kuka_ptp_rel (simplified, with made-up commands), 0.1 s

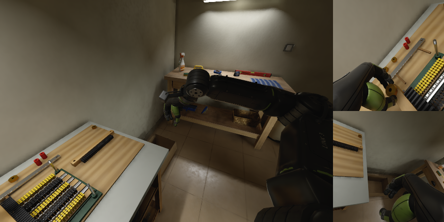R joints 109 69 -92 119 75 -77 51, 467 -285 262, -1 0 -100, 100 0 -1, 30, tips 15 24 124, 24 69 125, 6 69 125, -10 40 66, -21 39 59. L joints 87 65 -93 100 56 -65 62, 547 365 127, 0 0 -100, -95 -32 0, 21, tips 16 -29 124, 24 -66 125, 7 -64 125, -10 -43 56, -22 -41 51. Torso joints 450. Base. Camera 99 -45 591, 73 -42 -54, -50 -87 0

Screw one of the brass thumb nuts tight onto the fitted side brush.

R: PTP_REL {A1 -0.21, A2 0.06, A3 -0.12, A4 0.11, A5 -0.25, A6 0.22, A7 0.12}
R: GRIP(30.1)
L: PTP_REL {A1 0.20, A2 0.74, A3 -0.66, A4 -0.53, A5 1.85, A6 3.27, A7 -5.00}
L: GRIP(6.1)
SET_torso({t1 1.9})
